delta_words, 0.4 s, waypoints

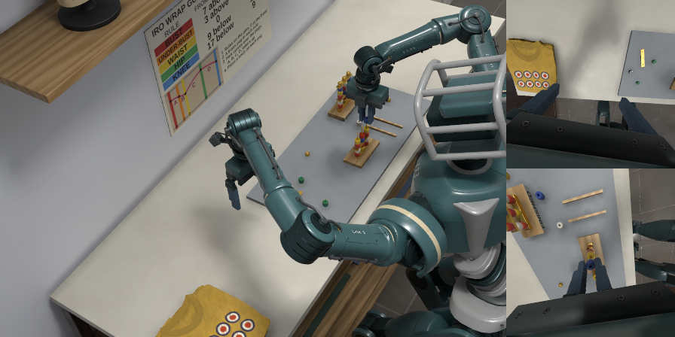R 192 1351 1468, 0 100 1, 82 0 -57, 16. L -121 1202 1086, 0 100 0, 68 0 73, 110. Base. Camera 2289, -7 72 69, 99 10 0

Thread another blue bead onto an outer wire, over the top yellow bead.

R down 21 tipaway 0 close 16 L right 0 B500500500
